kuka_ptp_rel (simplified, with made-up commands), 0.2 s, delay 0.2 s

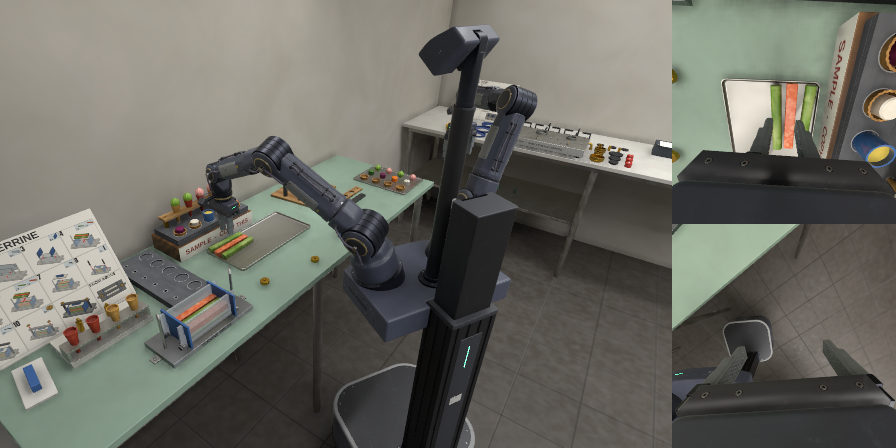R joints 7 5 -11 88 -18 81 -16, 386 -406 315, 0 0 -100, 0 -100 0, 110. L joints 32 43 5 64 -23 65 95, 519 504 107, 0 0 -100, 90 44 0, 30. Torso joints 580. Base. Camera -797 742 888, 77 -40 -50, -44 -90 3

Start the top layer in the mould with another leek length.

R: PTP_REL {A1 0.00, A2 -0.09, A3 0.00, A4 0.07, A5 -0.01, A6 -0.01, A7 0.00}
L: PTP_REL {A1 -1.81, A2 3.24, A3 -0.18, A4 -5.17, A5 0.09, A6 2.25, A7 0.70}
